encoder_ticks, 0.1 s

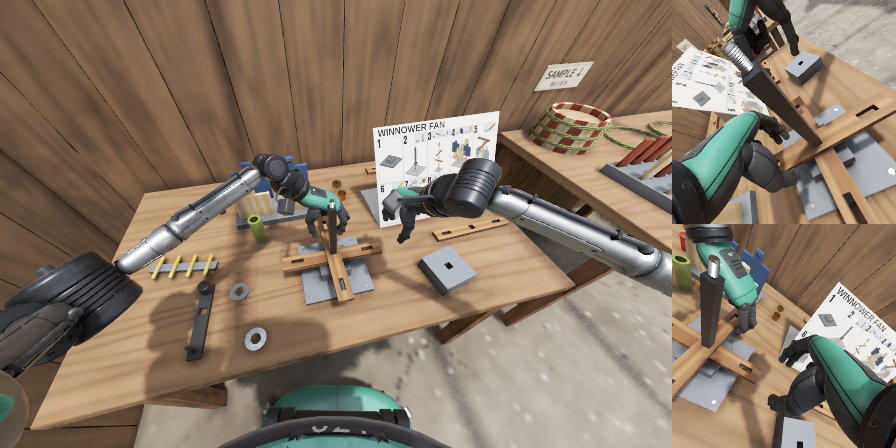R joints 56 57 -59 126 44 -71 51, 468 -128 170, -1 6 -100, 97 23 1, 52, tips 15 13 124, 23 80 126, 7 80 126, -10 41 65, -22 39 59. L joints 55 30 -54 88 77 -70 -32, 503 30 109, -8 -1 -100, -25 97 1, 48, tips 15 -15 124, 23 -78 126, 7 -78 125, -10 -42 59, -22 -41 53. Torso joints 251. Base. Head 1 42. Camera 133 1 561, 66 1 -75, 2 -100 0
2686,2694,1380,3478,2552,1235,2632,52,15,13,124,23,80,126,7,80,126,-10,41,65,-22,39,59,2678,2389,1435,3053,2924,1252,1681,48,15,-15,124,23,-78,126,7,-78,125,-10,-42,59,-22,-41,53,251,0,0,2048,2058,2528

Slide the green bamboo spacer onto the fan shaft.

2687,2693,1380,3478,2552,1234,2632,52,15,13,124,23,80,126,6,80,126,-10,41,65,-21,39,59,2696,2417,1471,3058,2954,1217,1745,55,15,-12,124,23,-82,126,7,-81,125,-10,-41,64,-21,-39,58,251,0,0,2048,2058,2528
